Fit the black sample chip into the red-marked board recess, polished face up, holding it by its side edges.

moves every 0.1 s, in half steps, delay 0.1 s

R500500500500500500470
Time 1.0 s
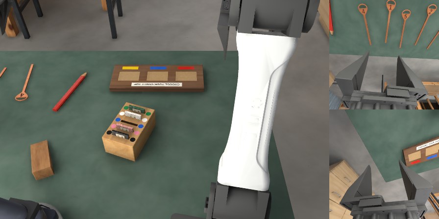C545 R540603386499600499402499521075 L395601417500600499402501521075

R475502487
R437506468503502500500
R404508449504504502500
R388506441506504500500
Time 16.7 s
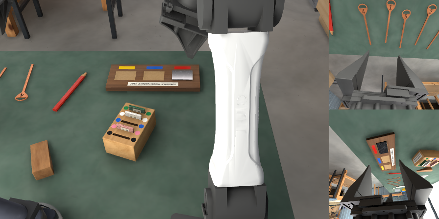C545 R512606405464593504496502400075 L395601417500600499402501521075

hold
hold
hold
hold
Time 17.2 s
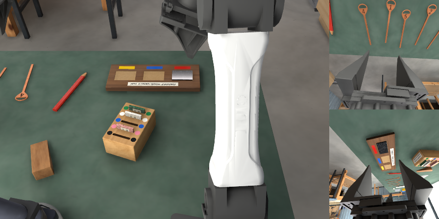C545 R512606405464593504496502400075 L395601417500600499402501521075

done
